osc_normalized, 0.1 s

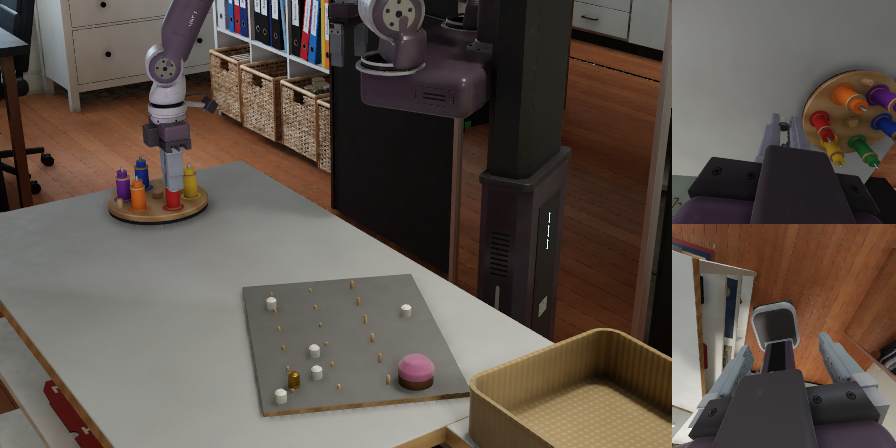R 328 -123 217, 0 0 -100, 0 -100 0, 94. L 368 471 105, 0 0 -100, 85 -53 -1, 15. Base. Camera -808 1871 789, 47 -79 -39, -86 -50 -1

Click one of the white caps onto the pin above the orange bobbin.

[0.000, 0.000, 0.000, 0.000, 0.000, 0.000, -1.00, 0.146, -0.024, 0.021, -0.001, -0.001, -0.034, 1.00, 0.000, 0.000, 0.000]
